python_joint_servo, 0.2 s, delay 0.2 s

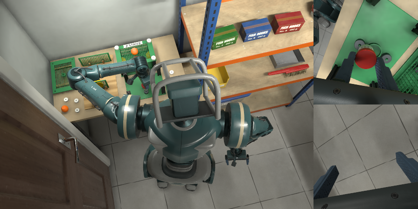R joints 22 34 -124 56 -131 32 -110, 56 -375 435, -29 -25 -92, -7 97 -24, 110. L joints 80 58 -97 126 77 -81 12, 352 215 876, 0 0 -100, 83 56 0, 39. Torso joints 396. Base. Camera -317 12 2205, 38 9 -92, 10 -99 -5
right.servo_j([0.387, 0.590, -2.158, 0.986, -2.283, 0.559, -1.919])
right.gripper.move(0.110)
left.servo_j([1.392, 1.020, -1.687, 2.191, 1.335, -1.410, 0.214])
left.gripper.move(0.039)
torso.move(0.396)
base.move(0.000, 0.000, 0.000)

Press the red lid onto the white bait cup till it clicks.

right.servo_j([0.387, 0.590, -2.158, 0.987, -2.285, 0.560, -1.917])
left.servo_j([1.391, 1.021, -1.687, 2.192, 1.335, -1.409, 0.214])
left.gripper.move(0.024)
base.move(0.001, -0.013, 0.028)
